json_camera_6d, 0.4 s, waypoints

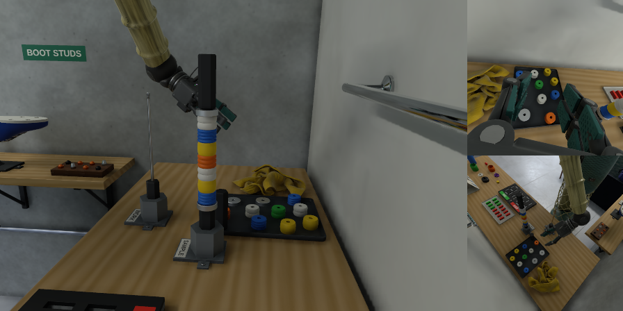R -30 -92 872, 73 67 -13, -38 24 -89, 55. Base. Camera 404, 2 -96 -28
{"arm": {"position": [-0.030, -0.092, 0.872], "rotation": [0.563, -0.708, -0.427, -0.378, 0.239, -0.894], "gripper": 0.055}, "base": [0.000, 0.000, 0.000]}

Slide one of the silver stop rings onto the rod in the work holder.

{"arm": {"position": [0.068, 0.022, 0.932], "rotation": [0.450, -0.681, -0.578, -0.653, 0.190, -0.733], "gripper": 0.054}, "base": [0.000, 0.000, 0.000]}
